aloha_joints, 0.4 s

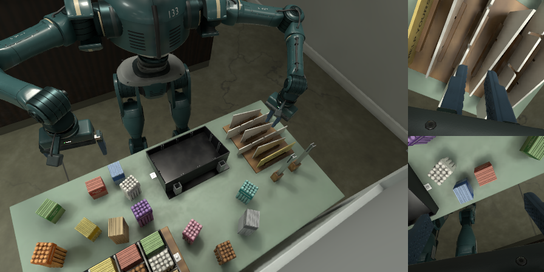R joints 96 56 -82 98 -84 102 -137, 467 -288 324, 0 0 -100, 0 -100 0, 110. L joints 68 80 -81 104 88 -76 -39, 398 405 150, 1 -9 -100, -89 -45 3, 22. Torso joints 487. Base. Camera 865 -137 957, -49 26 -83, 32 94 10
[1.194, 1.389, -1.418, 1.821, 1.531, -1.329, -0.682, 0.20, 1.684, 0.971, -1.437, 1.709, -1.475, 1.785, -2.388, 1.00, 0.487, 0.000, 0.000, 0.000]

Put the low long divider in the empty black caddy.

[1.311, 1.311, -1.580, 1.805, 1.458, -1.314, -0.817, 0.20, 1.681, 0.972, -1.438, 1.710, -1.476, 1.783, -2.388, 1.00, 0.489, 0.000, 0.000, 0.000]
